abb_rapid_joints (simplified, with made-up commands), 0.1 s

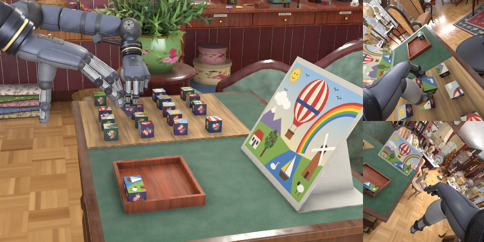R joints 76 59 -38 134 74 -92 47, 443 -195 313, 20 6 -98, 93 32 21, 96, tips 15 -12 123, 21 106 124, 4 106 125, -13 107 122, -28 104 102. L joints 82 93 -89 92 127 -74 -75, 394 474 104, -6 -2 -100, -38 93 0, 36, tips 15 -18 124, 24 -69 125, 6 -69 125, -10 -41 58, -22 -41 52. Torso joints 596. Camera 670 -951 578, -8 93 -35, 100 9 2
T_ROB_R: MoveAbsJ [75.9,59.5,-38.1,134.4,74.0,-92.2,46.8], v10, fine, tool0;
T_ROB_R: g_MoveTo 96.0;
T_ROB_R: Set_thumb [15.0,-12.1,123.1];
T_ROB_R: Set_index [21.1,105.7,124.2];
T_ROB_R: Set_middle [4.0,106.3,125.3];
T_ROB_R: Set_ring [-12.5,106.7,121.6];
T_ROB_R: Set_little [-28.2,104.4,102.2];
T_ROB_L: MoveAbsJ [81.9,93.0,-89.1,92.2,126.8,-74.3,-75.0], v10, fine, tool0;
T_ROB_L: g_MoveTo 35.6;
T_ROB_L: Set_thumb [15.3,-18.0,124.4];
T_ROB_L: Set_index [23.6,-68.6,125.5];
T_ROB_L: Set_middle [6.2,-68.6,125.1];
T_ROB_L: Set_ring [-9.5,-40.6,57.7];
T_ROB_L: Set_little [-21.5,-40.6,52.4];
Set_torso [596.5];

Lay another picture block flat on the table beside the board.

T_ROB_R: MoveAbsJ [75.8,59.5,-38.1,134.4,74.0,-92.2,46.7], v10, fine, tool0;
T_ROB_R: Set_thumb [14.9,-12.0,123.1];
T_ROB_L: MoveAbsJ [80.3,83.4,-88.1,90.4,129.7,-80.1,-62.7], v400, fine, tool0;
T_ROB_L: g_MoveTo 21.0;
T_ROB_L: Set_thumb [14.3,-29.0,123.4];
T_ROB_L: Set_index [22.9,-62.9,124.3];
T_ROB_L: Set_middle [6.1,-63.8,123.8];
T_ROB_L: Set_ring [-10.5,-41.6,56.8];
T_ROB_L: Set_little [-21.5,-41.6,51.5];
